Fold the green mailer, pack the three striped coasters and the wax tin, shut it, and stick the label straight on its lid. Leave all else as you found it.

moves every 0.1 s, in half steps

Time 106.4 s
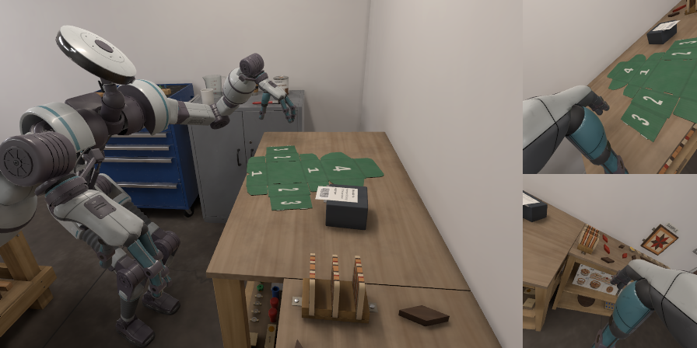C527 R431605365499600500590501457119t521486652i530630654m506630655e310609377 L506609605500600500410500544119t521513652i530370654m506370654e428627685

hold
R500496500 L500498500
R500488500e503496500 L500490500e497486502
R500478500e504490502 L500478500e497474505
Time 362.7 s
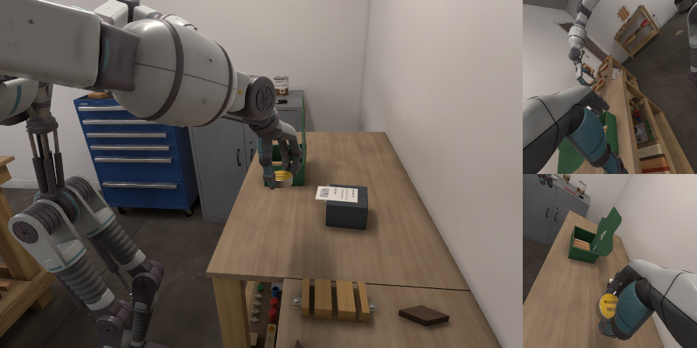C527 R503593431504600497558500581050t521522653i530593655m506592655e417496334 L453587563529595488488516598119t521514652i530370653m506370654e349490646

B491538502
B492538502
B492537502
B493536502
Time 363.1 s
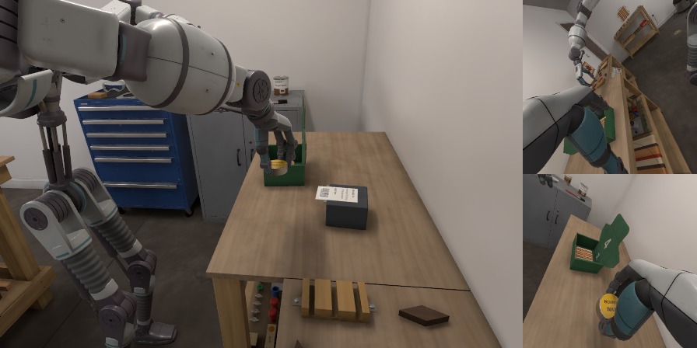C527 R501593447504600497558500582050t521522653i530593655m506592655e415496350 L451586580529595488488516598119t521514652i530370653m506370654e346490662

B493534502
B493533502
B493532502
B493530502
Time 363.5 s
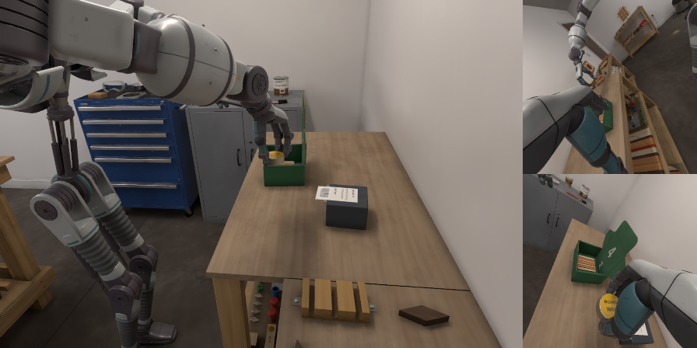C527 R499593465504600497557500582050t521522653i530593655m506592655e415496365 L448587597529595488487516598119t521514652i530370653m506370654e343490677

B493529502
Rt502511499m500496499 B494528502
B495526502
B495524501
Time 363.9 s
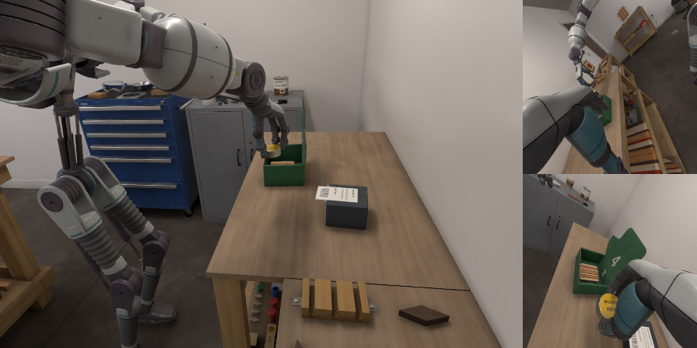C527 R498593478504600497557500582050t522522653i530593655m506592655e414496377 L446587610529595488486516598119t521514652i530370653m506370654e340490688

B495523501
B495521501
B496519502
B496517501
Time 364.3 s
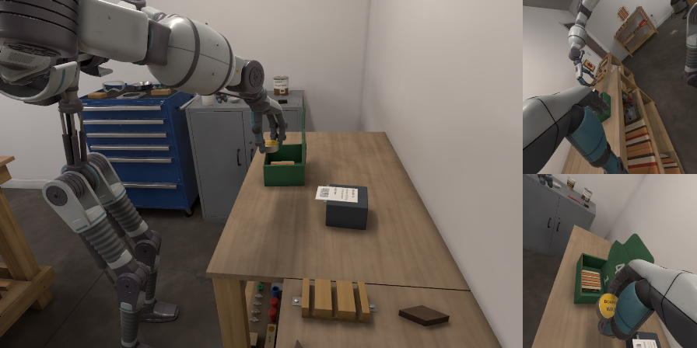C527 R497593487504600497556500583050t522522653i530593655m506592655e413496386 L445587619529595488486516598119t521514652i530370653m506370654e339490697

B497515501
B497514501
B498512501
B498510500
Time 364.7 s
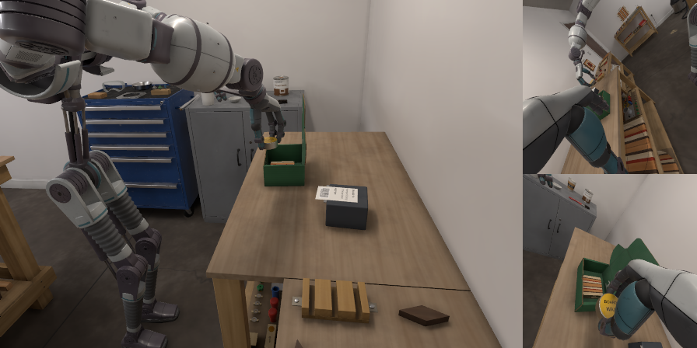C527 R496593494504600497556500583050t522522653i530593655m506592655e413496392 L444587625529595488486516598119t521514652i530370653m506370654e337490703

B498507500
B498506500
hold
B500502500
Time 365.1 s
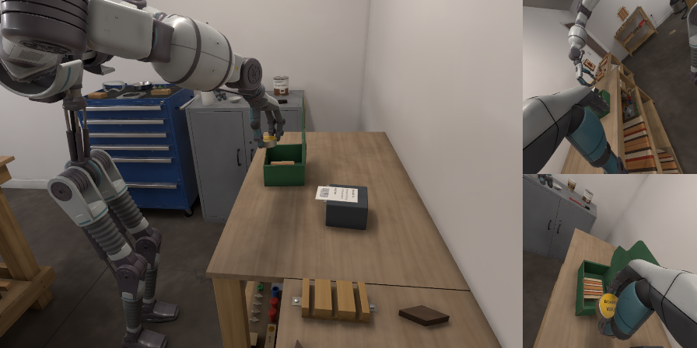C527 R496593496504600497556500583050t522522653i530593655m506592655e412496395 L443587628529595488486516598119t521514652i530370653m506370654e337490706

hold
hold
hold
hold
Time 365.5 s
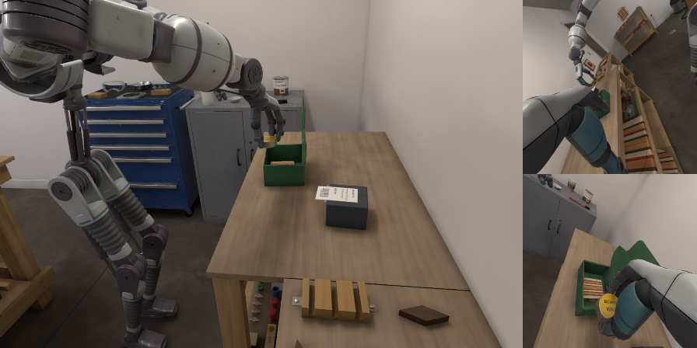C527 R496593496504600497556500583050t522522653i530593655m506592655e412496395 L443587628529595488486516598119t521514652i530370653m506370654e337490706

hold
hold
Rt500511499
hold
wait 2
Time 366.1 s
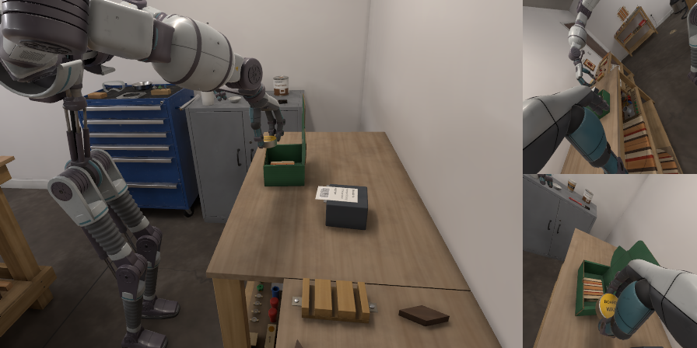C527 R496593496504600497556500583050t522522653i530593655m506592655e412496395 L443587628529595488486516598119t521514652i530370653m506370654e337490706

hold
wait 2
R514512530500484500500 L528504475500510500500t500497501i500504501m500503500
R529526559500470500500 L558506451501522502500t500493501i500506501m500502500
R541538577500462500500 L575514440502528503500i500506501m500505500
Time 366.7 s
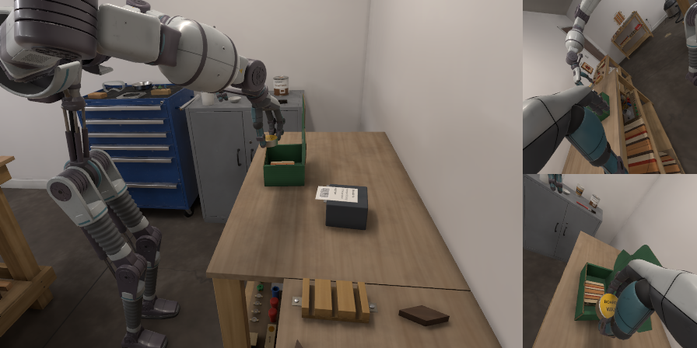C527 R498595502505600498547500588050t522522653i530593655m506592655e417500399 L447587623528595487493516598118t521511652i530373654m506372654e345499708

R545536576500462500500e564556559 L579512442501526502500t500494501i500505501m500505500
R540532576500462500500e563556563 L575508440501526502500t500496500i500505500m500505500
R533532571500462500500e558560566 L567506439501526502500t500495500i500505500m500505500
R530552563502466499500e554570567 L565506438501526502500t500495500i500504500m500505500
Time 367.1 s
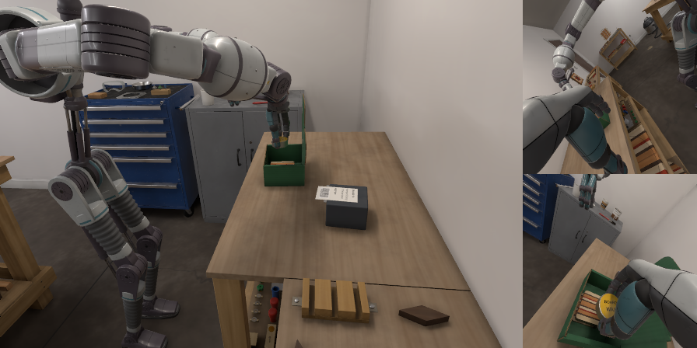C527 R507603518504600498521501598050t522522653i530593655m506592655e431512412 L463589610523596482512515598104t521504653i530381655m506377654e366529707

R530574553502472499500e544574565 L570506437502526499500t500495500i500505500m500505500
R522600531500484500500e530576548 L573510437501526502500t500495500i500505500m500505500
R514602512e515566529 L573510437501526502500t500494500i500505500m500505500e613582436
R506566498e504538512 L571508438503526500500t500494500i500505500m500505500e610564430
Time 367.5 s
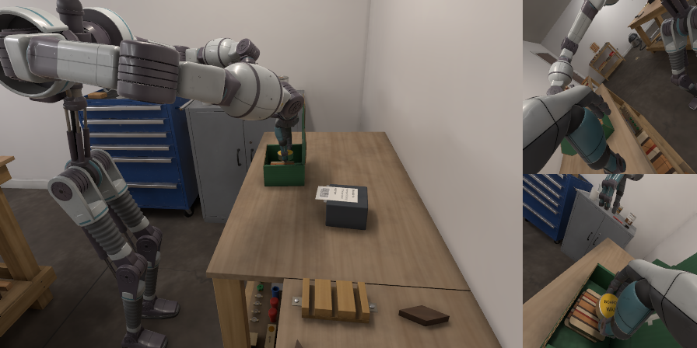C527 R511622525504600499508501600050t522522653i530593655m506592655e438527423 L478591598518596479531515594092t521498653i530386655m506384654e389552695

R500520497500500497500 L567504436503526500500t500494500i500505500m500506500e607550425
L565506438503526500500t500495500i500505500m500505500
L567510439503526500500t500495500i500505500m500506500
L572512440503526500500t500495500i500505500m500505500
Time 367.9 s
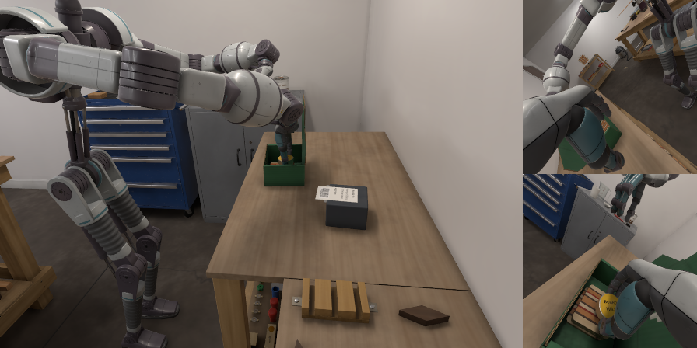C527 R511624525505600499508500600050t522522653i530593655m506592655e438529423 L492593584513596477549514586080t522491653i530392655m506390654e411561678

L574508439501526502500t500495500i500505500m500506500
Rt499511498 L571508438501526502500t500495500i500505500m500505500
L568508438503524500500t500495500i500505500m500506500
L568508438504524499500t500496500i500505500m500505500e584484400
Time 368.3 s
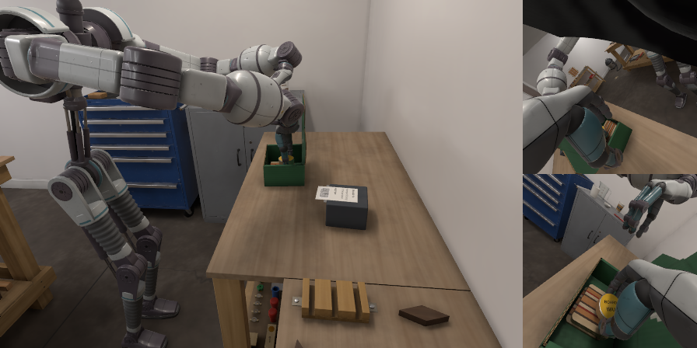C527 R511624525505600499508500600050t521522653i530593655m506592655e438529423 L507594572507597475564515575068t521486653i530398655m506397654e430564658

L564506442503524500500t500496500i500505500m499505500e576478403
L543504464502516499500t500496500i500505500m499505500
Lt500496500m500505500
Lm500501500
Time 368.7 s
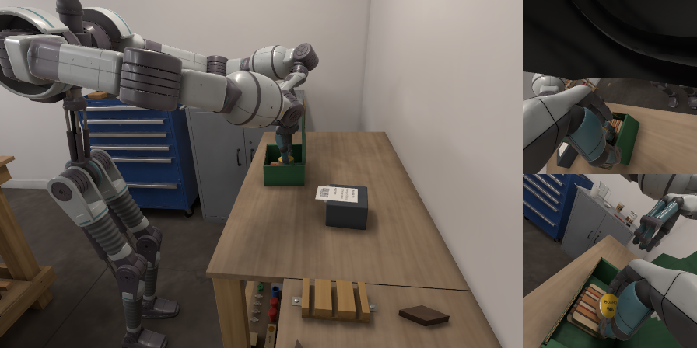C527 R511625524505600499508500600050t521522653i530593655m506592655e438529423 L516596563504597475573514567057t521481653i530404655m506403654e441561644

Lt501489499i500508499m500503499
Lt500499500i500501500m500501500
Lt500496500i500503500m500503500
R503504498 Lt499505501i500496501m500500501
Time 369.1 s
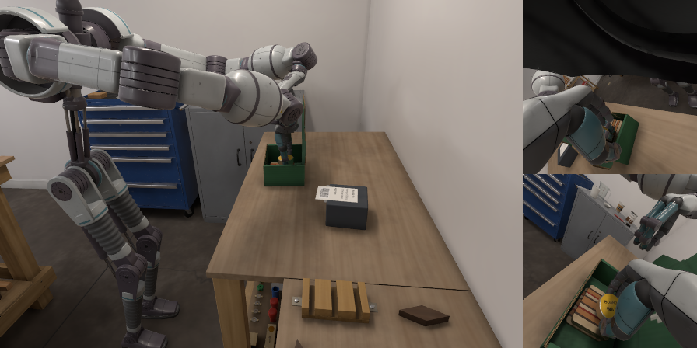C527 R511624525505600499508500600050t521522653i530593655m506592655e438529423 L515595564505597475572514568049t522476653i530408654m506405654e440561645

L502500499i500497500
Lt500503500m500499500
R498498501
Rt501511499
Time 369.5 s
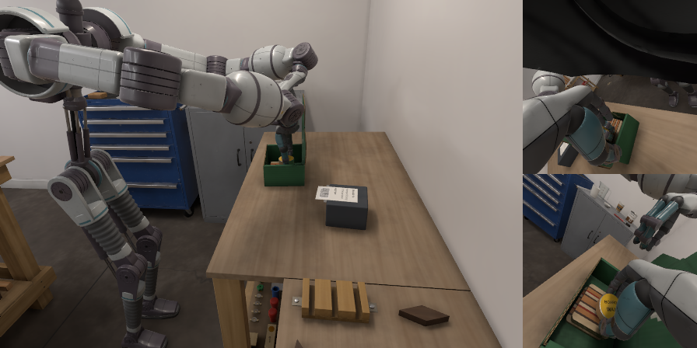C527 R511624525505600499508500600050t521522653i530593655m506592655e438529423 L515595564505597475572514568054t521479653i530405654m506405654e440561645

hold
R500504497
R502508499
R500510500
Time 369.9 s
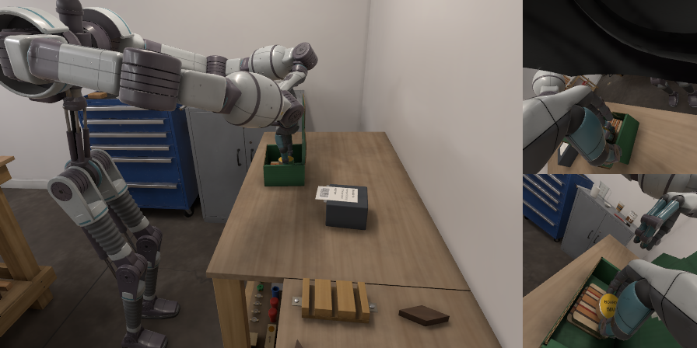C527 R511625525505600499508500600050t521522653i530593655m506592655e438530423 L515595564505597475572514568054t521479653i530405654m506405654e440561645

R498510501
R500512500
R500512500
R500512500
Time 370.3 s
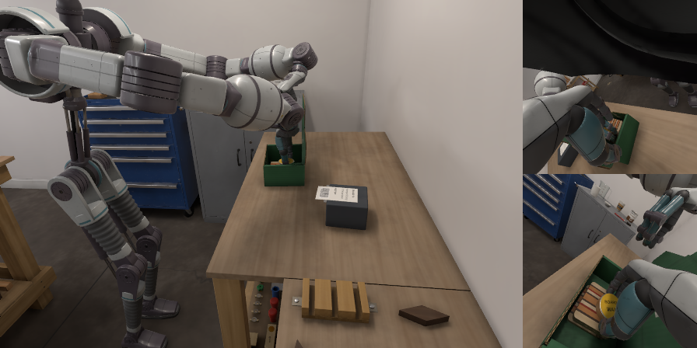C527 R511627525505600499508500600050t521522653i530593654m506592655e438531424 L515595564505597475572514568054t521479653i530405654m506405654e440561645

R500500500
hold
hold
hold
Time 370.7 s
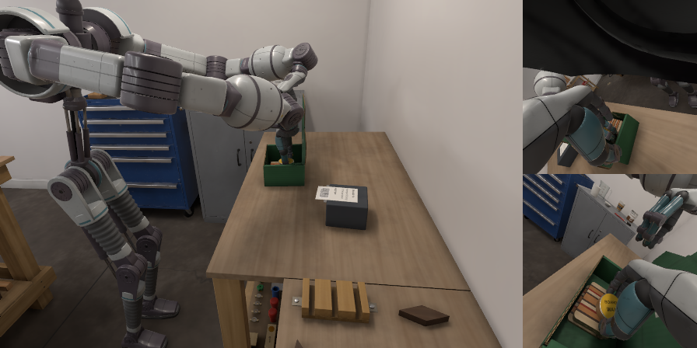C527 R511627525505600499508500600050t521521653i530593654m506592655e438531424 L515596564505597475572514568054t521479653i530405654m506405654e440561645

hold
hold
R500500500
R500498500t502509499i500495500m500497499
Rt500503500i500498500m500499500
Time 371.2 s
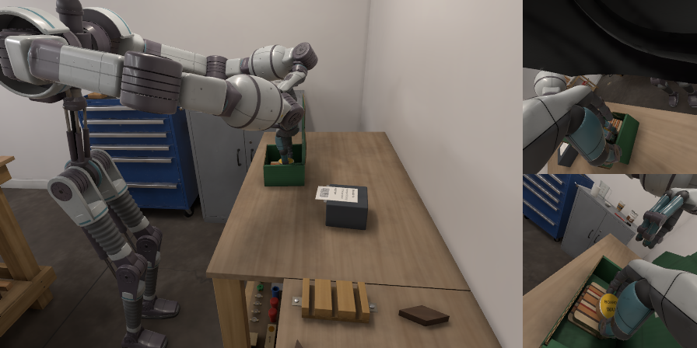C527 R511627525505600499508500600050t521521653i530593655m506592655e438531424 L515595564505597475572514568054t521479653i530405654m506405654e440561645

Rt500499500i500501500m500501500
hold
Rt500499500i500501500m500501500
Ri500501500m500501500
Rt500497500i500503500m500503500
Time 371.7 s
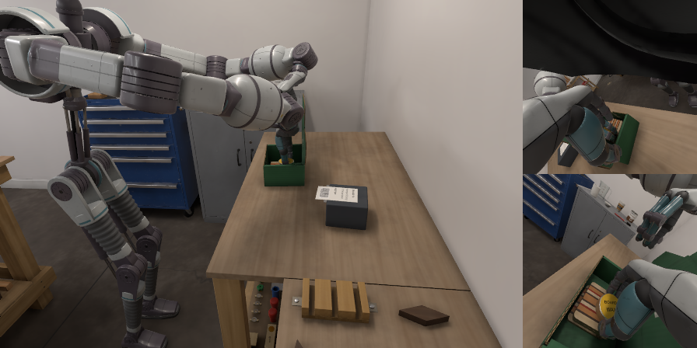C527 R511627525505600499508500600054t521519653i530595655m506593655e438531423 L515595564505597475572514568054t521479653i530405654m506405654e440561645

Rt500494500i500506500m500508500
Rt500494500i500507500m500508500
Rt500496500
hold
